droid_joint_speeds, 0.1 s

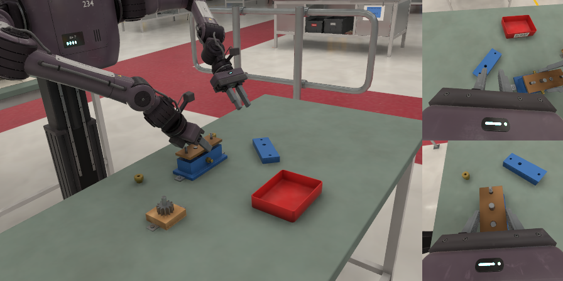R joints 83 15 -114 83 -24 16 -113, 471 134 72, -7 68 -73, 100 10 -1, 58. L joints 90 94 -116 127 -21 -25 -87, 485 322 148, 70 -12 -70, -16 -99 0, 25. Torso joints 829. Base. Camera 1230 -542 552, -66 63 -42, 71 70 -6

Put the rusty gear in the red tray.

[0.13, 0.10, 0.10, 0.16, -0.13, 0.01, 0.06, 0.57, 0.00, -0.01, 0.00, 0.00, 0.00, 0.00, 0.00, 0.77, 0.001, 0.000, 0.000, 0.00]
